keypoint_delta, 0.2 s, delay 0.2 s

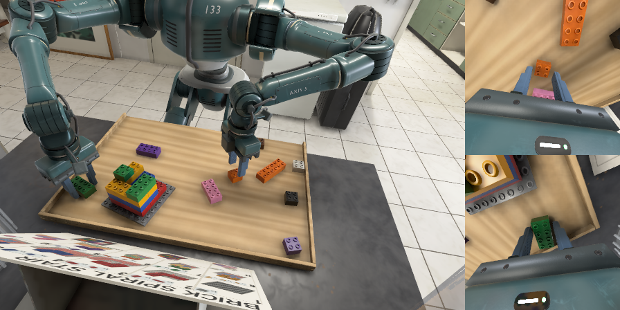R -333 521 403, 0 100 0, -51 0 -86, 42. L 52 491 476, 1 100 1, 47 0 -88, 41. Base. Camera 549, 6 69 72, 100 -8 0

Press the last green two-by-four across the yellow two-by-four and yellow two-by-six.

R500500500488499479512499521 L500500500 B500500500
